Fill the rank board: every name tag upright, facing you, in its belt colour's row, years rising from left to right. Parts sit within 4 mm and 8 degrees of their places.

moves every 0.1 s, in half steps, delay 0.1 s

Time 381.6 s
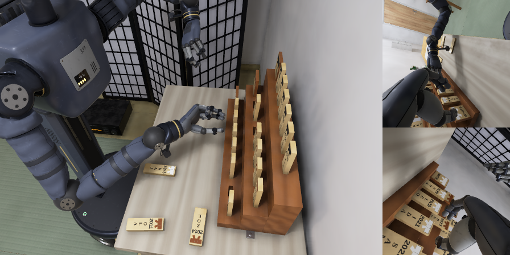C549 R513662391599505487513500599044t515517624i524576625m506576625r490540565l479539558e394686340 L502649458548584476545500589044t515483624i524424625m507424625r491460566l479461559e440616549

R430456509r500500501
R436460507
R447466507
R461476505
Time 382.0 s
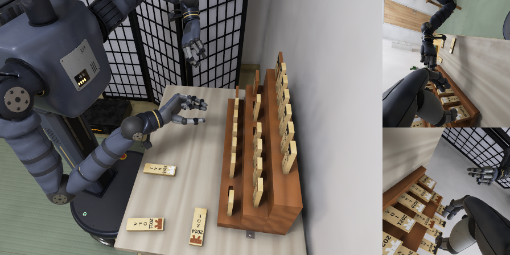C549 R499653393599505487513501599043t515517624i524576625m506576625r490540566l479539559e385689345 L502649458548584476545500589044t515483624i524424625m507424625r491460566l479461559e440616549

R475486503
R488494498
Re520498505
hold
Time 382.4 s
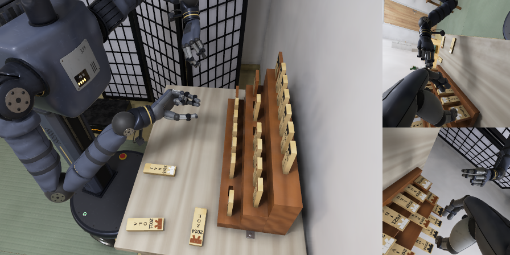C549 R496651394599505487513500599043t515517624i524576625m506576625r490540566l479539559e384689346 L502649458548584476545500589044t515483624i524424625m507424625r491460566l479461559e440616549

hold
R495504493499500506500
R490508483500500512500
R483512465503498523500
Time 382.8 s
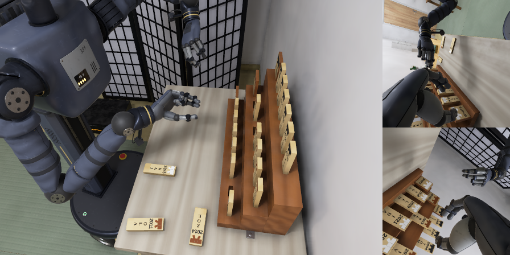C549 R495652392599510487513501599043t515517624i524576625m506576625r490540566l479539559e384689345 L502649458548584476545500589044t515483624i524424625m507424625r491460566l479461559e440616549

R477516448504498531500e528484459
R472518436503498535500
R470520427505498537500
R468520425505498537500
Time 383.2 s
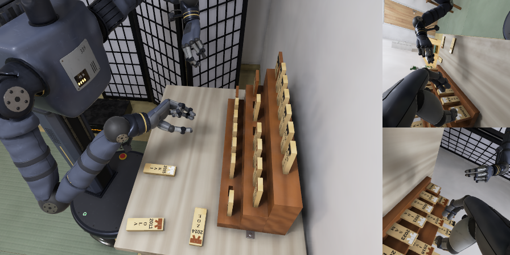C549 R490656379593535489511502599043t515518624i524576625m506576625r490540566l479539559e385684332 L502649458548584476545500589044t515483624i524424625m507424625r491460566l479461559e440616549

R468520425503498537500
R468520425503498537500e520464440
R470520425503498537500e520460442
R470520423503498537500e519462450
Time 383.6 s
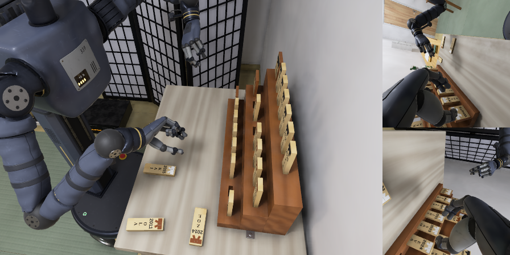C549 R483661363580560492508502600043t515518624i524576625m506576625r490540566l479539559e384677318 L502649458548584476545500589044t515483624i524424625m507424625r491460566l479461559e440616549

R470520423505498537500
R470522425505498537500
R470522427503498537500
R472524427503498537500
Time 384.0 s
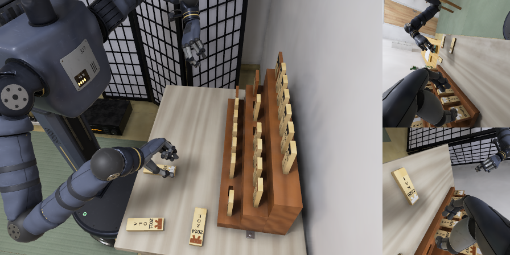C549 R476666347560580495506502600043t515518624i524576625m506576625r490540566l479539559e383669308 L502649458548584476545500589044t515483624i524424625m507424625r491460566l479461559e440616549

R472526425503498537500
R472530427503498537500
R471534429503496537500
R473540434503496537500
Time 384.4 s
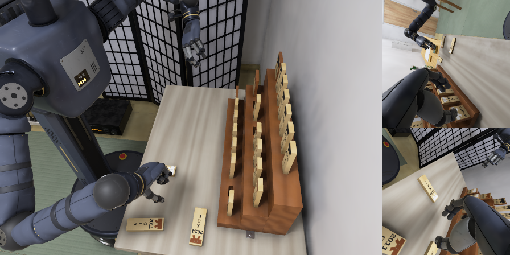C549 R470673331535594498503501600043t515518624i524576625m506576625r490540566l479539559e383662302 L502649458548584476545500589044t515483624i524424625m507424625r491460566l479461559e440616549

R478546440503498537500
R482552451503498537500e540474487
R488550466503498535500e544470486
R495540481502498529500e545480494
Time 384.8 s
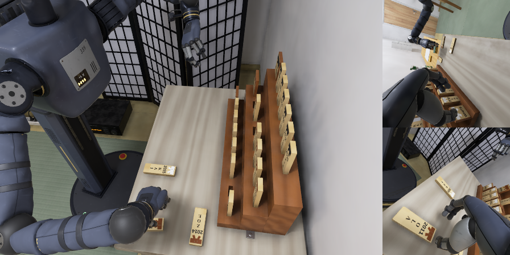C549 R466684321508600502501498600043t515518624i524576625m506576625r490540566l479539559e387656298 L502649458548584476545500589044t515483624i524424625m507424625r491460566l479461559e440616549

R497526494500500518500e540490501
R496512499499500508500e530496504
R496504499
hold
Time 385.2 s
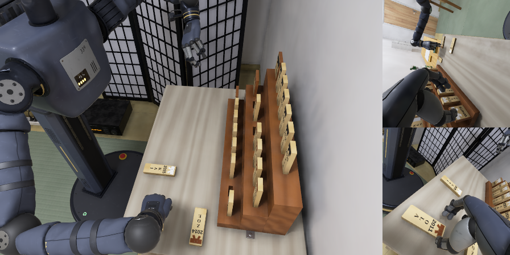C549 R465687320499600501501499600043t515518624i524576625m506576625r490540566l479539559e390654298 L502649458548584476545500589044t515483624i524424625m507424625r491460566l479461559e440616549

hold
hold
hold
R496520499
R496536497502500500500
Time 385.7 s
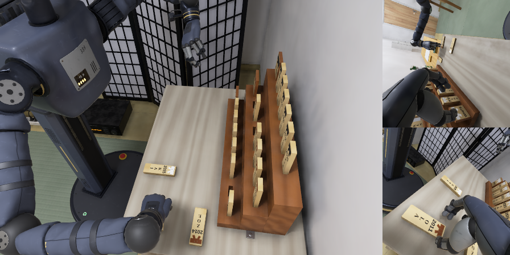C549 R465688320499600501501499600043t515518624i524576625m506576625r490540566l479539559e390655298 L502649458548584476545500589044t515483624i524424625m507424625r491460566l479461559e440616549

R496536497
R498528500t500504500i500496500m500495500
R498522500t500511500i500489500m500489500
R496514499t501508499i500496499m500496499r500500499
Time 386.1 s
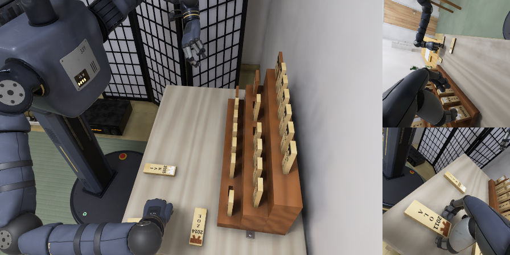C549 R465694320499600502501498600035t515521624i524572626m506571626r490540566l479539559e390656299 L502649458548584476545500589044t515483624i524424625m507424625r491460566l479461559e440616549

R496508499t500499500i500498500m500497500r501500500
Rt501510498i499495499m500495498r500500499l500500499
Rt502521494i499488497m500488496r500500497l500500497
Rt503531490i498484496m499485494
R498502500500500498500t503531490r500500497
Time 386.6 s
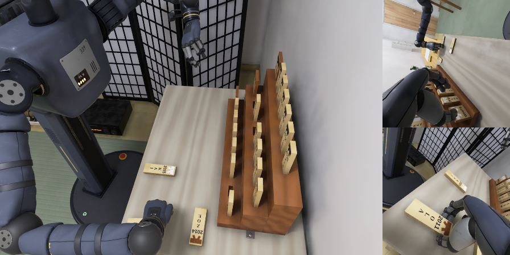C549 R465695320499600502501498600031t515523624i524569625m507569625r490540564l479539557e390657299 L502649458548584476545500589044t515483624i524424625m507424625r491460566l479461559e440616549

R498492502501500494500m499485495r500500497l501501498
R497478504499502490500l501501498
R502458514498502482500r500500497l501501498
R509442525498502473500r500500497l500500498
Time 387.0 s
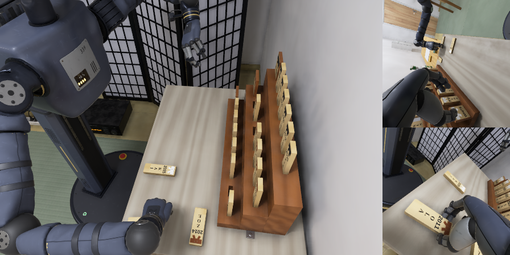C549 R466691321505600501502499600030t515524624i523569625m506569625r490540561l479540555e387656298 L502649458548584476545500589044t515483624i524424625m507424625r491460566l479461559e440616549

R519434541498502471500
R529432554498502471500r500501498l500500498
R538436564498502469500
R539442568498502469500
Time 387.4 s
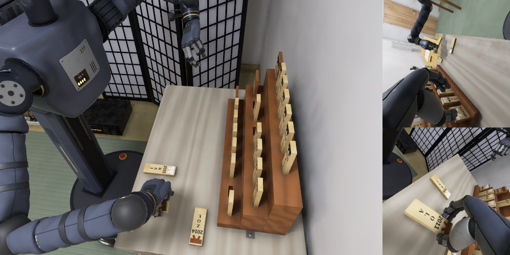C549 R472676331527596499503501600030t515524624i523569625m506569625r490541558l479540553e387656298 L502649458548584476545500589044t515483624i524424625m507424625r491460566l479461559e440616549

R541448570498502469500r499501499l500501499e557520526
R543452572498502469500
R544456575498502469500
R544460575498502471500r500501499
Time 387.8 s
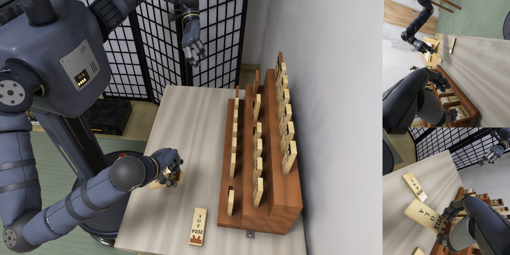C549 R484663349550586496505502600030t515524624i523569625m506569625r490542557l478541551e396659303 L502649458548584476545500589044t515483624i524424625m507424625r491460566l479461559e440616549

R546462575498502469500
R548464575498502469500
R550466576498502469500
R550468576498500469500
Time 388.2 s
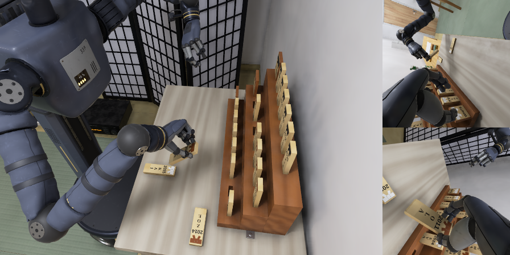C549 R495655364566575494507502600030t515524624i523569625m506569625r490542556l478541551e408662310 L502649458548584476545500589044t515483624i524424625m507424625r491460566l479461559e440616549

R552472576498500469500
R554474576498502469500
R554476574498502469500
R556480574496502469500
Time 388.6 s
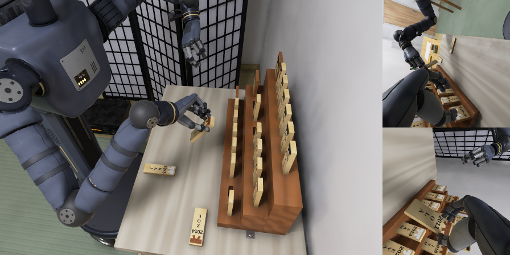C549 R508647382581558492508502600030t515524624i523569625m506569625r490542556l478541551e419665322 L502649458548584476545500589044t515483624i524424625m507424625r491460566l479461559e440616549

R560484575496502469500e556496562
R560486575498502469500e557476540
R563490571498502469500e555474540
R567496570496502469500e550488561
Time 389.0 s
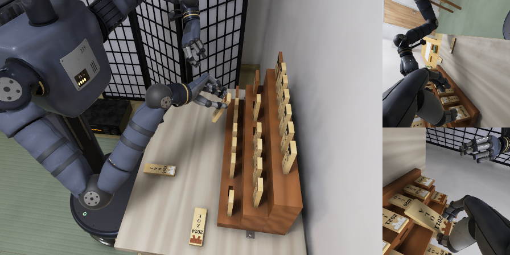C549 R522642399592538490510502599030t515524624i523569625m506569625r490542556l478541551e429663331 L502649458548584476545500589044t515483624i524424625m507424625r491460566l479461559e440616549

R571502568496502469500e544498579
R572510562498502469500e535504585
R570520548498500471500e520512588
R562528531496500471500e507522594
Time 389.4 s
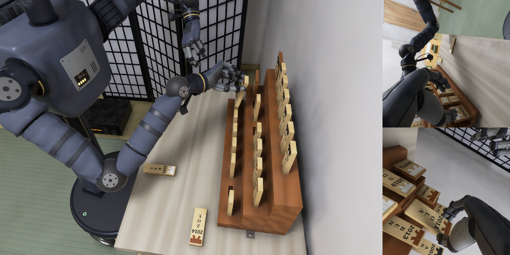C549 R539642414598516488512501599030t515524624i523569625m506569625r490542556l478541551e434665348 L502649458548584476545500589044t515483624i524424625m507424625r491460566l479461559e440616549

R543530512497502477500e500518573
R522526501498502486500e502506543
R509516495499502492500
hold
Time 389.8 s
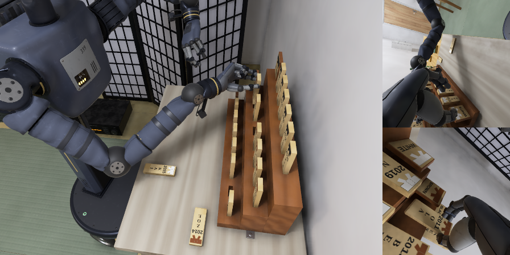C549 R548646417599501487513501599030t515524624i523569625m506569625r490542556l478541551e432669357 L502649458548584476545500589044t515483624i524424625m507424625r491460566l479461559e440616549

hold
hold
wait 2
R495502495
hold
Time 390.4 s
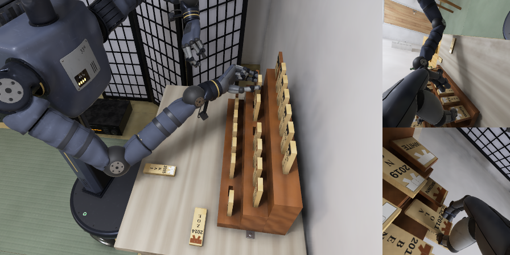C549 R548646417599501487513501599030t515524624i523569625m506569625r490542556l478541551e432669357 L502649458548584476545500589044t515483624i524424625m507424625r491460566l479461559e440616549

hold
hold
R498502500
R498506502
R496508501498500500500
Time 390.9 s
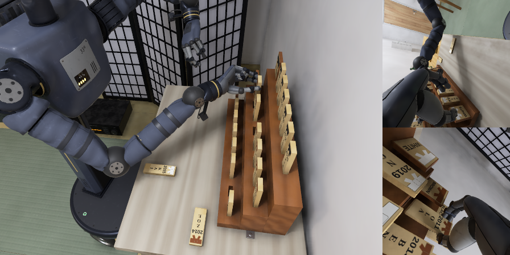C549 R548647417599501487513501599030t515524624i523569625m506569625r490542556l478541551e432669357 L502649458548584476545500589044t515483624i524424625m507424625r491460566l479461559e440616549

R496510499
R496512497
R496512497
R496512499
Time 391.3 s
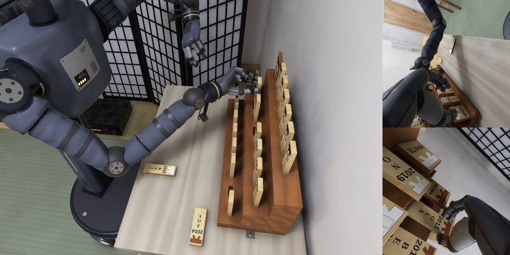C549 R548649417599501486514502599030t515524624i523569625m506569625r490542556l478541551e431670357 L502649458548584476545500589044t515483624i524424625m507424625r491460566l479461559e440616549

R496512499t502530490r500501499
R496512499
R496512497
R496512497
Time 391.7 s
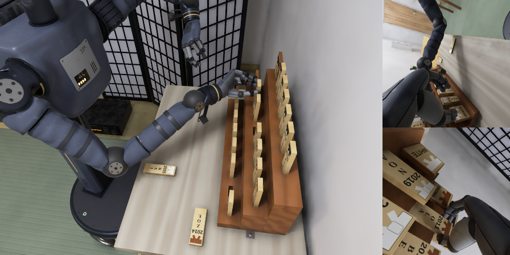C549 R548652417599501487513502599030t514524624i523569625m506569625r490543556l478541551e430671357 L502649458548584476545500589044t515483624i524424625m507424625r491460566l479461559e440616549

R496510499
R496508499
hold
hold
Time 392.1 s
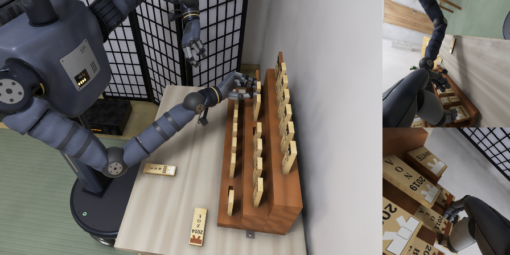C549 R548654417599500487513502599030t514524624i523569625m506569625r490543556l478541551e430671358 L502649458548584476545500589044t515483624i524424625m507424625r491460566l479461559e440616549

R496500497t502523493i499489497m500489496
R496498497t500508498i500496499m500496499
Rt500499500i500501500m500501500
Rt500498500i500502500m500502500
R494500499t500497500i500503500m500503500
R492500499t500496500i500504500m500504500
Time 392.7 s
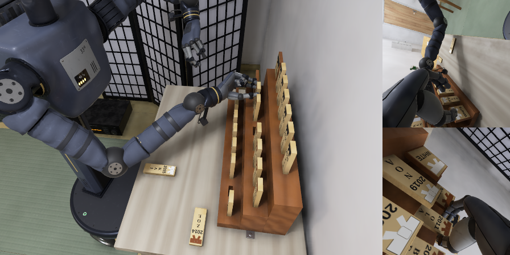C549 R548653417599501486513502599035t515521624i524571625m506571626r490543556l478541551e430671358 L502649458548584476545500589044t515483624i524424625m507424625r491460566l479461559e440616549

R486498500501500506500t500495500i500505500m500505500r500498504l500499502
R476496501502500512500t500497500r500499504l500498505
R458496494505500521500r500498507l500499504e505496495
R441498486506500531500e506488469
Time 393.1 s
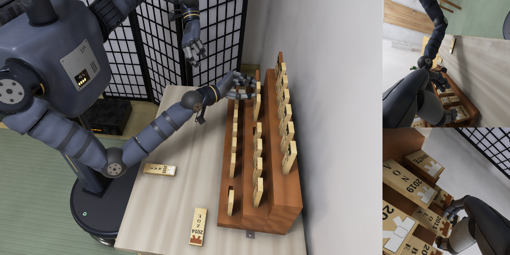C549 R544653417599508487513501599044t514517624i524576625m506576626r490542559l478540554e428672356 L502649458548584476545500589044t515483624i524424625m507424625r491460566l479461559e440616549

R431498474506500533500t501500500r500500504l501500502e509480447
R426502466507500535500r500500502e505482446
R425508459507500537500r500500502l500500502e500488458
R427508456505500535500l500500502e501480452
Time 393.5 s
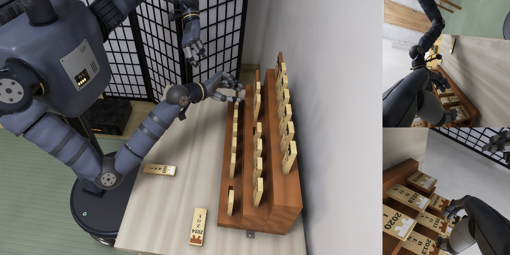C549 R529654411594533488513500599044t515517624i524576625m506576626r490541564l479540557e426671343 L502649458548584476545500589044t515483624i524424625m507424625r491460566l479461559e440616549

R430512454505500535500r500500502e505466436
R432514452507500537500t500501500e508456428
R434514449507500537500e502464442
R436516449507500537500l500499501e494476459
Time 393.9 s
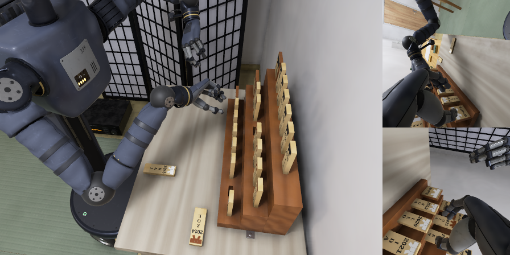C549 R514657401581557489513500599044t515517624i524576625m506576626r490541566l478540559e424664327 L502649458548584476545500589044t515483624i524424625m507424625r491460566l479461559e440616549

R436518449507502535500e490482466
R439520447505502535500e488486470
R441524445505500537500
R441524445507500537500l501500500
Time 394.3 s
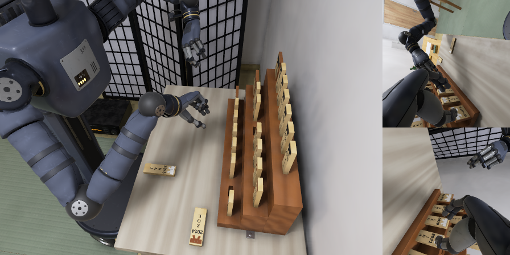C549 R500662390563577492514499599044t515518624i524576625m506576626r490541566l478539560e417662318 L502649458548584476545500589044t515483624i524424625m507424625r491460566l479461559e440616549

R443528446507500535500
R445530446507500535500
R445534446507500537500
R449538449507500537500
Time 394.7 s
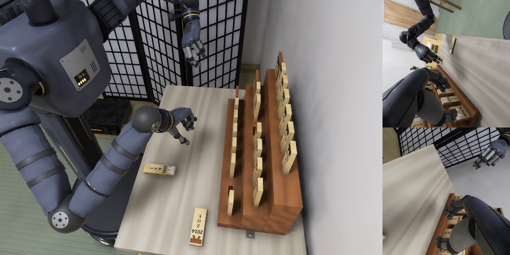C549 R487669379540592496514498599044t515518624i524576625m506576626r490541566l479539560e409661310 L502649458548584476545500589044t515483624i524424625m507424625r491460566l479461559e440616549

R452546451505500535500
R456550454505500535500
R465554461507502535500
R476552472506502533500
